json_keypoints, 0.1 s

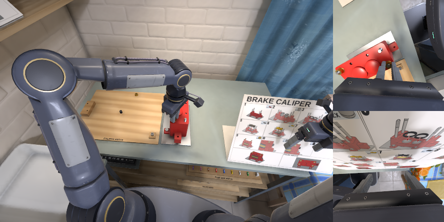R 383 -420 967, 0 1 -100, 12 -99 -1, 92. L 421 58 965, 0 0 -100, -90 43 0, 16. Base. Head 12 50. Camera 48 15 1461, 62 13 -77, 20 -98 0
{"right": {"points": [382.6, -421.0, 1086.7, 375.7, -364.6, 967.1, 389.6, -475.6, 966.3]}, "left": {"points": [420.5, 57.5, 1085.2, 404.5, 65.6, 965.2, 437.0, 50.2, 965.2]}, "base": [0.0, 0.0, 0.000], "head": [0.203, 0.878]}

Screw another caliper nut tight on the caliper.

{"right": {"points": [382.7, -420.7, 1086.7, 375.7, -364.5, 967.0, 389.6, -475.5, 966.4]}, "left": {"points": [421.3, 58.0, 1085.6, 416.0, 66.7, 965.6, 427.1, 50.0, 965.6]}}
